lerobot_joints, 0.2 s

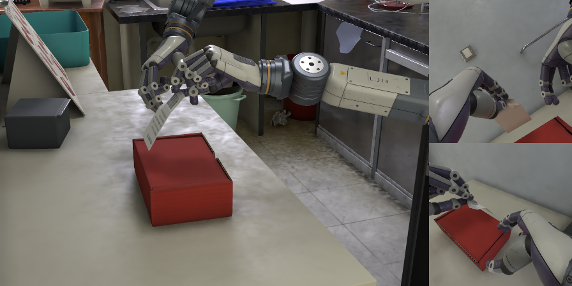R joints 75 49 -112 105 41 -14 80, 500 -78 909, -16 53 -83, 94 33 3, 64, tips 15 7 124, 24 86 126, 6 86 125, -10 40 66, -21 39 60. L joints -13 0 -25 112 -69 -12 62, 511 25 969, 82 -18 -55, -53 12 -84, 0, tips 14 -41 124, 22 -54 127, 4 -55 125, -10 -40 66, -22 -39 59. Torso joints 788. Base. Camera 733 1047 1311, -24 -89 -39, -96 27 0
{"right_j1.pos": 74.9, "right_j2.pos": 48.8, "right_j3.pos": -111.9, "right_j4.pos": 105.1, "right_j5.pos": 41.0, "right_j6.pos": -13.8, "right_j7.pos": 80.2, "right_grip.pos": 67, "right_thumb_x.pos": 15.2, "right_thumb_y.pos": 7.3, "right_thumb_z.pos": 124.4, "right_index_x.pos": 23.7, "right_index_y.pos": 86.3, "right_index_z.pos": 125.6, "right_middle_x.pos": 6.4, "right_middle_y.pos": 86.1, "right_middle_z.pos": 125.3, "right_ring_x.pos": -9.8, "right_ring_y.pos": 40.3, "right_ring_z.pos": 65.9, "right_little_x.pos": -21.1, "right_little_y.pos": 38.7, "right_little_z.pos": 59.8, "left_j1.pos": -13.5, "left_j2.pos": 0.1, "left_j3.pos": -25.2, "left_j4.pos": 112.0, "left_j5.pos": -68.9, "left_j6.pos": -12.4, "left_j7.pos": 61.9, "left_grip.pos": 0, "left_thumb_x.pos": 13.8, "left_thumb_y.pos": -41.4, "left_thumb_z.pos": 123.6, "left_index_x.pos": 22.2, "left_index_y.pos": -53.8, "left_index_z.pos": 126.5, "left_middle_x.pos": 4.4, "left_middle_y.pos": -55.5, "left_middle_z.pos": 125.3, "left_ring_x.pos": -10.1, "left_ring_y.pos": -39.9, "left_ring_z.pos": 65.7, "left_little_x.pos": -21.5, "left_little_y.pos": -39.2, "left_little_z.pos": 59.5, "t1.pos": 788.2, "forward.pos": 0.0, "left.pos": 0.0, "turn_left.pos": 0.0}

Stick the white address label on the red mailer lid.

{"right_j1.pos": 74.9, "right_j2.pos": 48.8, "right_j3.pos": -111.8, "right_j4.pos": 105.2, "right_j5.pos": 41.0, "right_j6.pos": -13.7, "right_j7.pos": 80.2, "right_grip.pos": 66, "right_thumb_x.pos": 15.3, "right_thumb_y.pos": 7.4, "right_thumb_z.pos": 124.4, "right_index_x.pos": 23.8, "right_index_y.pos": 86.4, "right_index_z.pos": 125.6, "right_middle_x.pos": 6.3, "right_middle_y.pos": 86.1, "right_middle_z.pos": 125.3, "right_ring_x.pos": -9.8, "right_ring_y.pos": 40.4, "right_ring_z.pos": 65.9, "right_little_x.pos": -21.3, "right_little_y.pos": 39.2, "right_little_z.pos": 59.4, "left_j1.pos": -9.8, "left_j2.pos": 7.0, "left_j3.pos": -31.2, "left_j4.pos": 112.1, "left_j5.pos": -72.8, "left_j6.pos": -20.3, "left_j7.pos": 71.3, "left_grip.pos": 0, "left_thumb_x.pos": 13.9, "left_thumb_y.pos": -40.8, "left_thumb_z.pos": 123.5, "left_index_x.pos": 21.7, "left_index_y.pos": -53.0, "left_index_z.pos": 125.9, "left_middle_x.pos": 4.4, "left_middle_y.pos": -54.9, "left_middle_z.pos": 125.3, "left_ring_x.pos": -10.1, "left_ring_y.pos": -40.0, "left_ring_z.pos": 65.8, "left_little_x.pos": -20.6, "left_little_y.pos": -39.3, "left_little_z.pos": 58.8, "t1.pos": 787.6, "forward.pos": 0.0, "left.pos": 0.0, "turn_left.pos": 0.0}
